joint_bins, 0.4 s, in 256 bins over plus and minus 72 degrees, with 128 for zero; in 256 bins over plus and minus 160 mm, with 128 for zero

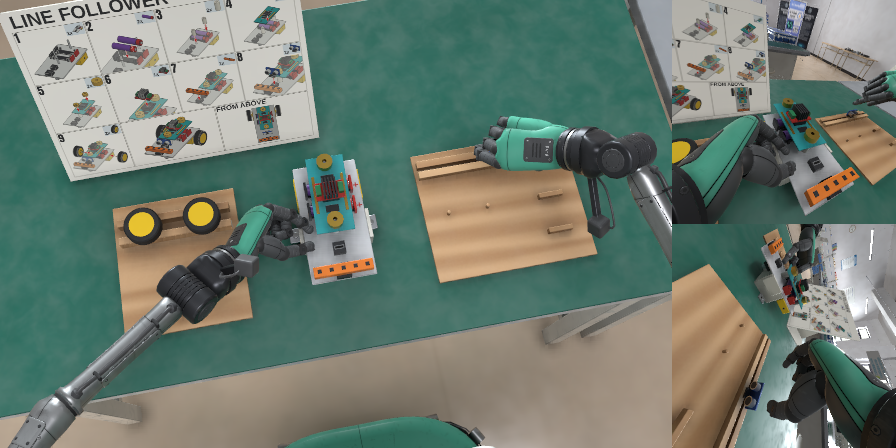R joints 33 51 -25 89 86 -58 -84, 572 -277 97, 52 -2 -85, 13 99 6, 37, tips 15 11 125, 15 82 125, 6 44 74, -10 40 66, -21 39 59. L joints 61 55 -83 105 67 -17 60, 493 47 77, -9 -75 -66, -99 12 0, 4, tips 16 -33 125, 16 -60 126, 6 -44 74, -10 -40 66, -21 -39 59. Torso joints 292. Base. Camera 171 58 1136, 30 -5 -95, -18 -98 0

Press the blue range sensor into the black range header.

130 126 128 119 132 124 109 98 128 128 128 128 128 128 128 128 128 128 128 128 128 128 128 128 128 128 128 128 128 128 12 128 128 128 128 128 128 128 128 128 128 128 128 128 128 128 128 128 128 128
